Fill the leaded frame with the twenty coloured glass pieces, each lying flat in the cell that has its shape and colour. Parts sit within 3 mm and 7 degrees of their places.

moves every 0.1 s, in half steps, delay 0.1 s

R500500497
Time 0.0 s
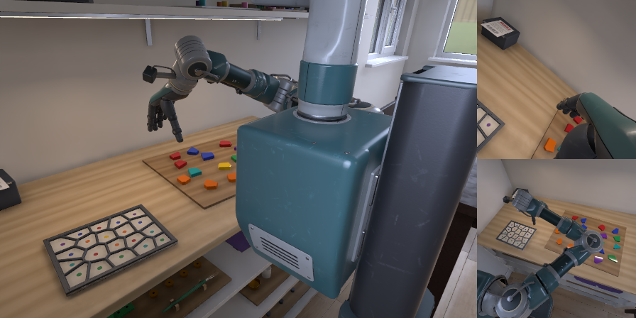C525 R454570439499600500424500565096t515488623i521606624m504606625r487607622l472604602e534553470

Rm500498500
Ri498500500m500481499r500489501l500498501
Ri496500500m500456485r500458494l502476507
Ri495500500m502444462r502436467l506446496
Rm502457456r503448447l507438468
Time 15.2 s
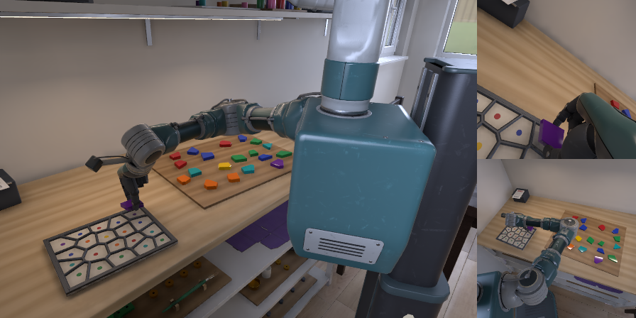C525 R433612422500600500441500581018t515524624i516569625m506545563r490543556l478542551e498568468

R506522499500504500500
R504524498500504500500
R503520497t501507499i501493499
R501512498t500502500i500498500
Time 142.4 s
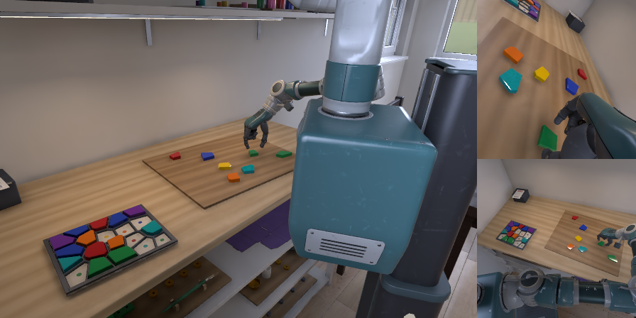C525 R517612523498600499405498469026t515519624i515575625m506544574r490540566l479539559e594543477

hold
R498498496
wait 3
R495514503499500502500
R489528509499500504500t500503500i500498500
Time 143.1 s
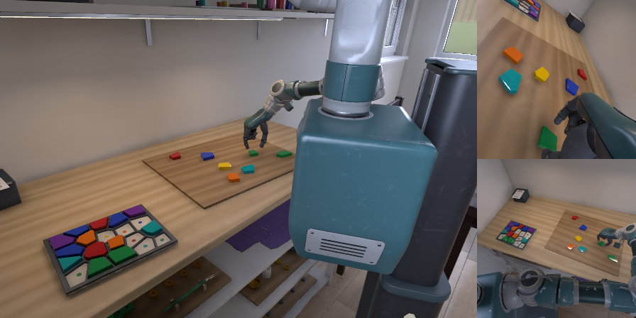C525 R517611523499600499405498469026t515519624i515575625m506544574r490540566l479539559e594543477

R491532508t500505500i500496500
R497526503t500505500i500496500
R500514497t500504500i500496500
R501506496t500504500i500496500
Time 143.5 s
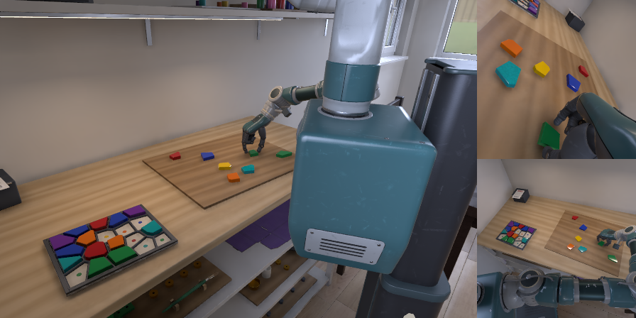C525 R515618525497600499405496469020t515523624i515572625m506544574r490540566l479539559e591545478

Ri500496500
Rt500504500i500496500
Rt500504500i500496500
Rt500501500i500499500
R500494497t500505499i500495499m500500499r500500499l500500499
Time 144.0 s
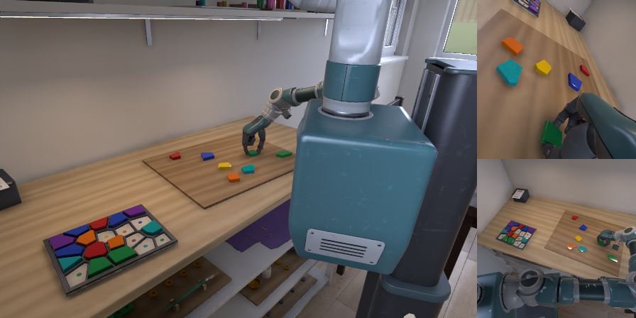C525 R515618524497600499405496469015t515526625i515568626m506544574r490540566l479539559e591545478

R500476497t501509497i501491497m500500497r500500497l500500497
R498454493
R487446468500498500500t500510498i501490498m500500497r500500497l501500497
R473452439500496500500m500500497r500500497l501501498
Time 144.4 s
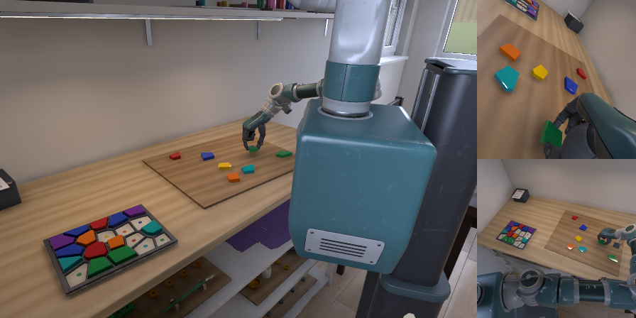C525 R515612524497600499405496469013t515527624i515567625m506544572r490540563l479539557e592544478

R461468415500494500500m500500497l501501498
R454482402500494500500t501510498m500500497r500500497l500500498
R452492395500494500500m500500497l500500498
R454498393498494499500m500500497r500501497l500500498
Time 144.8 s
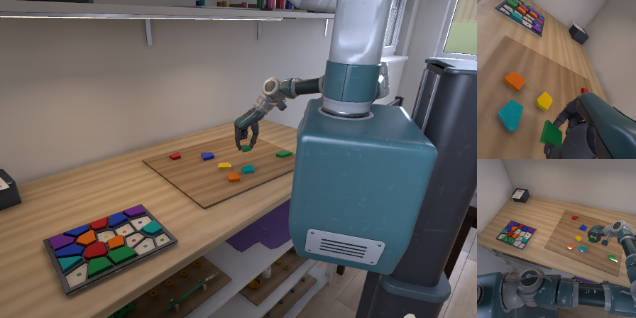C525 R507607505497600499406497465013t515527624i515567625m507544568r490540560l479540554e596541475

R455498395500494500500
R452498395500494500500m500500497l500501498
R452498395500494500500
R454500393500494500500m500501498r499501499
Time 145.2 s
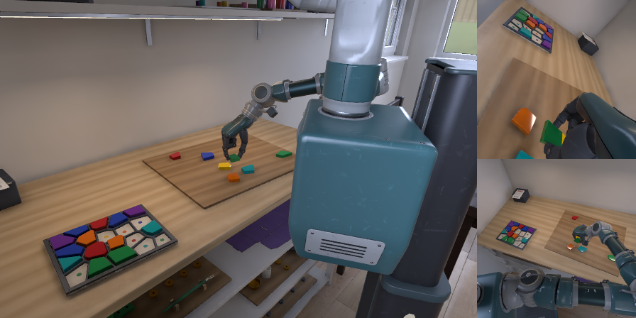C525 R497606483498600499408498461013t515527624i515567625m507544565r490541558l479540552e596538475

R454498393500494500500
R454498393500494500500
R454498393500494500500m500500499r500501499l500501499
R454498393499494502500
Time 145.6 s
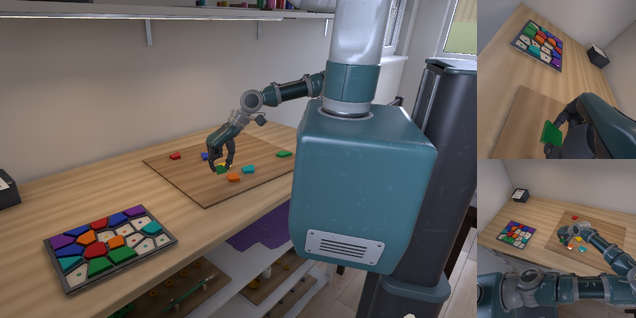C525 R487607461499600500410499457014t515527624i515567625m507545563r490542557l478541551e589539479

R452498395499494502500
R452500392500494500500
R452500392500494500500
R454500393500494500500
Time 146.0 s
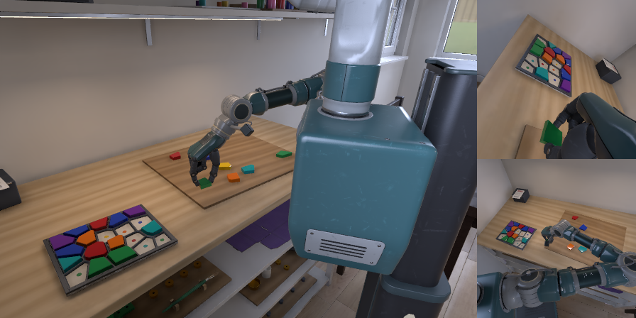C525 R477607439499600500412499453014t515527624i515567625m507545562r490542556l478542551e574547485

R454500393500494500500
R455500392500494500500e378556502
R456504393500494500500
R457508396500494500500
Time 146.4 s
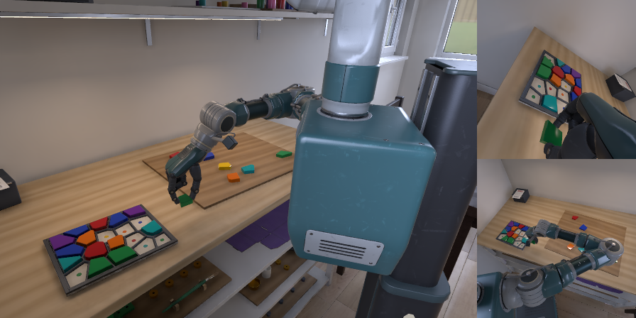C525 R467607417499600500414499449014t515527624i515567625m507545562r490542556l478542551e549561488

R462516408500496500500
R469520422500496500500
R480522446
R489520467500498500500
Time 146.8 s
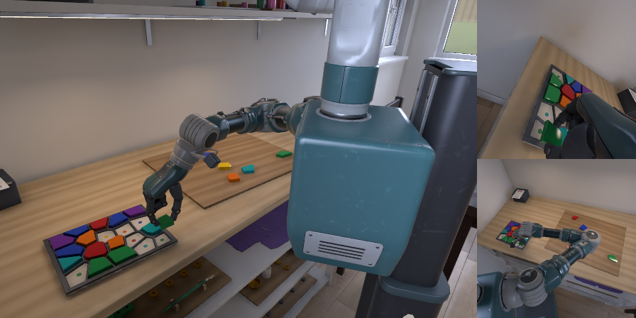C525 R459611399500600500416500446014t515527624i515567625m507545562r490542556l478542551e525571482

R496512483
hold
hold
hold
hold
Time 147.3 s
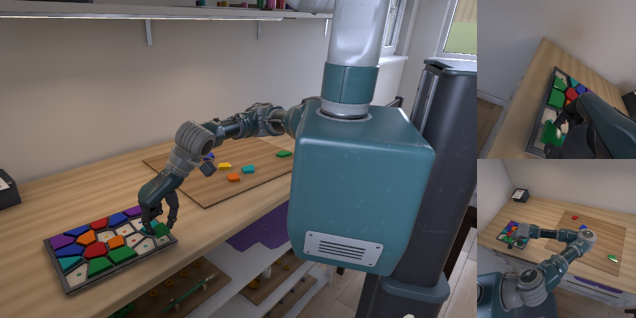C525 R458613396500600500416500446014t515527624i515567625m507545562r490542556l478542551e521574480

R501510498500498500500
R502522501
R502524501
R500520500t500507498i501492498r500501500
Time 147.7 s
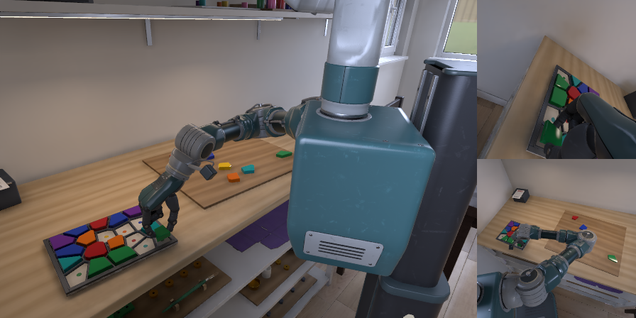C525 R458616397500600500416500445014t515527624i515567625m507545562r490542556l478542551e522575480

R501514498t500503499i500497499r500501500
Rt500499500i500501500r500499500
Rt500499500i500502500r500499500
Rt500498500i500502500
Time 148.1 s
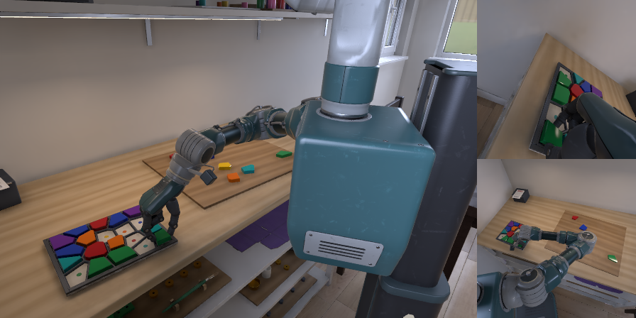C525 R458618397500600500416500445015t515526624i515568625m507545562r490542556l478542551e523576480

Rt500497500i500502500
Rt500495500i500503500
Rt500495500
Rt500496500
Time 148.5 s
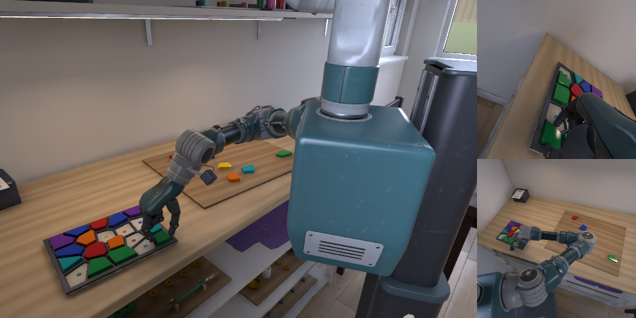C525 R458618397500600500416500445020t515523624i515571625m507545562r490542556l478542550e523576480

R500496497m500499504r500500503l501498502
R500476497t501500500m500499506r500499504l500498505
R500456503502502501500t500498500i500503500m500501507r500497505l500499504
R498450530502512501500t500496500i500505500m500500506r500499506l500499506
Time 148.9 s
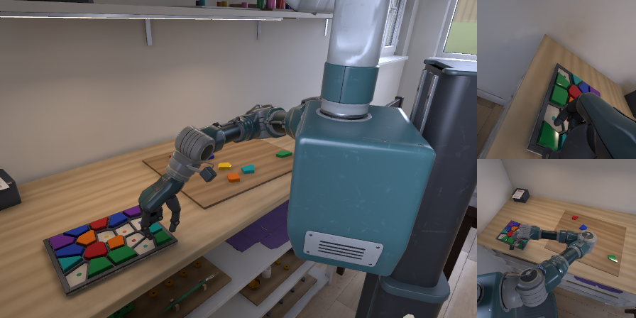C525 R458615397500600500416500445023t515520624i515572625m507544567r490541559l478540554e522575480

R493458562500526500500m500500506
R488472589500534500500r500501503l501499504
R487486603500536500500r500500502
R486494608500536500500e569466521
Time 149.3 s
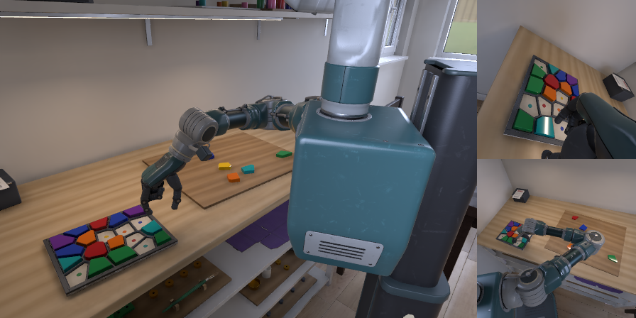C525 R456607412500600500407500462029t515517624i515577625m507544573r490540565l479539559e529569484

R486498608503536500500r500500501
R486500608503536500500
R486500608502536501500
R487500609502538501500
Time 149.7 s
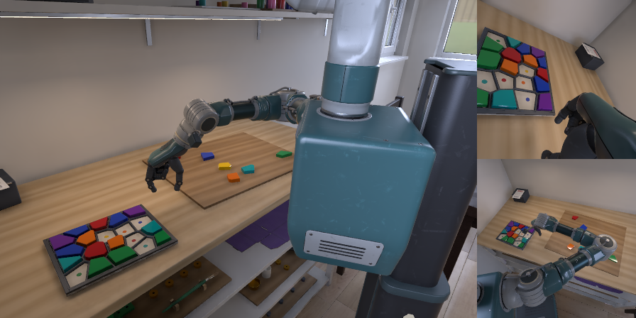C525 R452607435500600500401500488029t515516624i515577625m507544574r490540566l479539559e542564487

R487498609502538501500
R486498608502536501500
R486500608502536501500
R486500608502536501500
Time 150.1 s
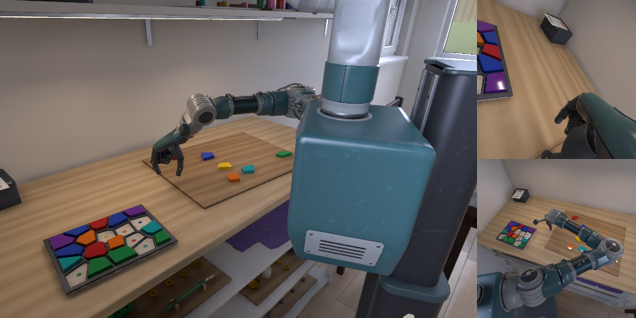C525 R449607459499600500401499515029t515516624i515577625m507544574r490540566l479539559e550561488

R487498609502538501500
R487498609503538500500
R486500608503536500500
R484504607502536501500e484498500
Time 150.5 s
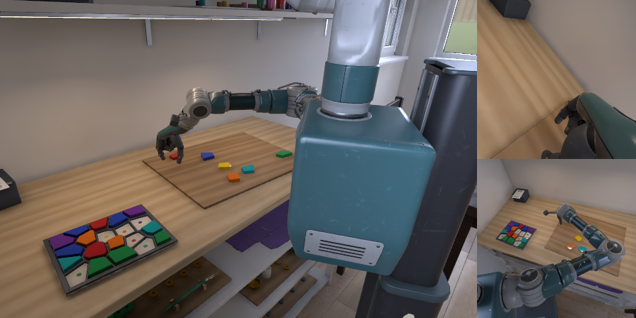C525 R446607483500600501409499541029t515516624i515577625m507544574r490540566l479539559e551560488

R487506603502536501500
R490510593502532501500
R490514578502528501500
R492514556502520501500
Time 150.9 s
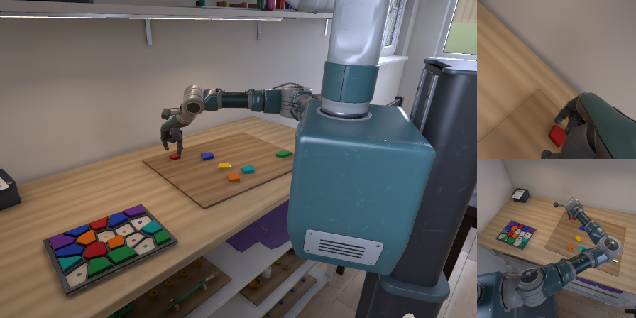C525 R443609504499600500422499563029t515516624i515577625m507544574r490540566l479539559e547561488

R496514533502514501500
R501508514
R502502501
hold
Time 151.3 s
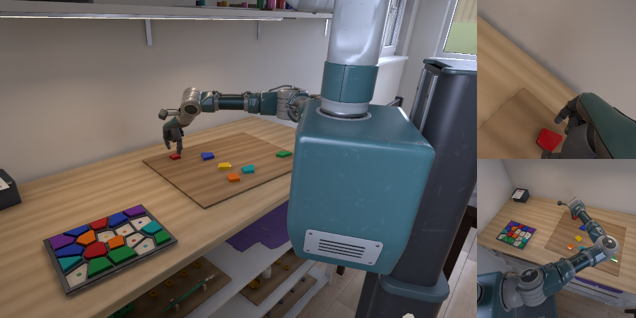C525 R442612511499600501428499569029t515516624i515577625m507544574r490540566l479539559e544562488

hold
R506510505
R510522513499500502500t500503500i500497500
R509528511t500505500i500495500
R506524502i500495500
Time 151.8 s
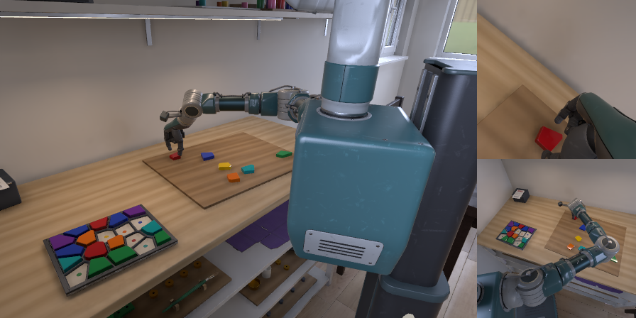C525 R443614512498600500428499569029t515517624i515577625m507544574r490540566l479539559e545563488

R503514497t500504500i500494500
R500506497t500504500i500494500
Ri500494500
Rt500504500i500494500
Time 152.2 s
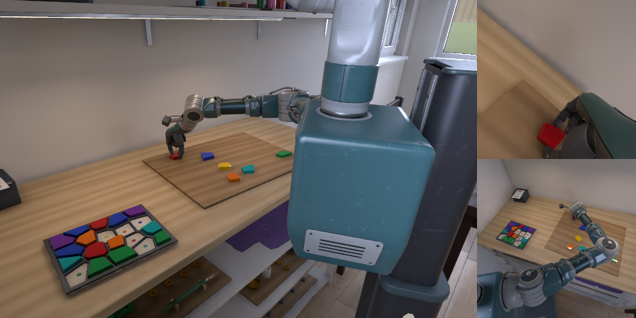C525 R443618513498600500428499569020t515522624i515570626m507544574r490540566l479539559e545563488

Rt500501500i500497500
R503498497t500506499i501493498m500500499r500500499l500501499
R503494497t501509498i502491497m500500497r500500497l501500497
R501474498
R501452496502498501500t501511498i501490498m500500497r500500497l501500497
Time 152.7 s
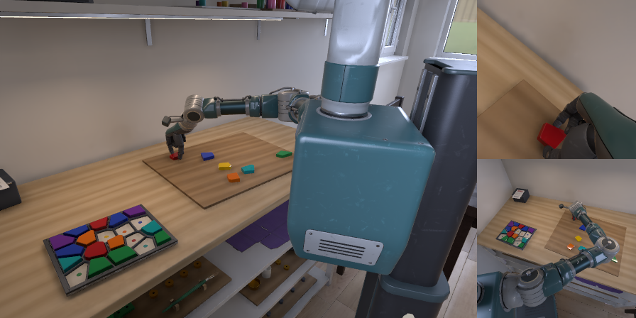C525 R443618513498600500428499569018t515523624i515567625m507544573r490540565l479539558e545563488

R501448480500482500500m500500497r500500497l500500497
R502458460500464500500i501489498m500500497
R499472445500452500500t501511498m500500497r500500497l500500498
R498482433500446500500m500500497r500500497l500501498
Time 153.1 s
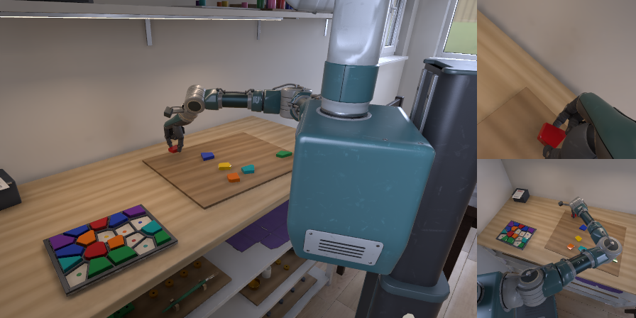C525 R443609509498600500419498559017t515523624i515567626m507544569r490540561l479539555e548561488

R498490428499444502500m500500497l500501498
R499494426499444502500
R501498428498444499500m500500497r499501498l500501499
R499500426498444499500
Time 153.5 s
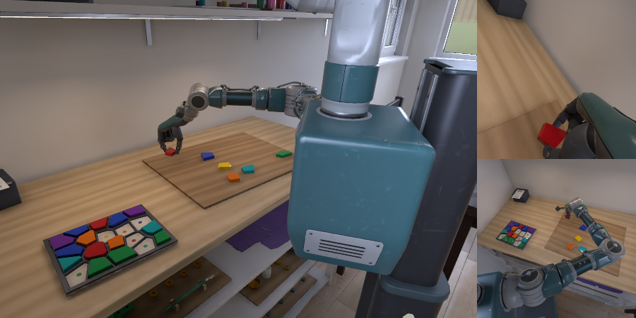C525 R443607495497600500403497523017t515523624i515567626m507544565r491540558l479540552e551560488

R499500426499444502500
R499498426499444502500m500501499r500502499l500501499
R501496428500444500500e480504499
R499498426500444500500
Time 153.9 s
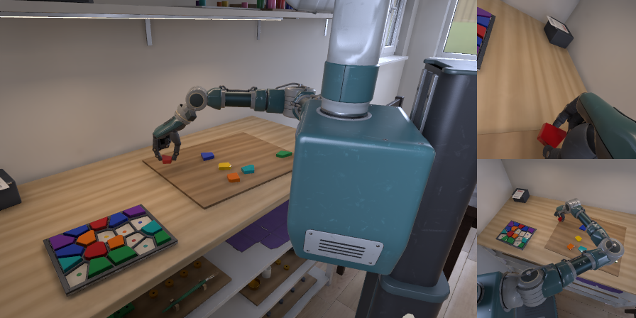C525 R442607480497600499402497482017t515523624i515567626m507544563r490541557l478541552e549561488

R498498428500444500500
R499500426498444499500
R501498428498444499500
R501498428500444500500
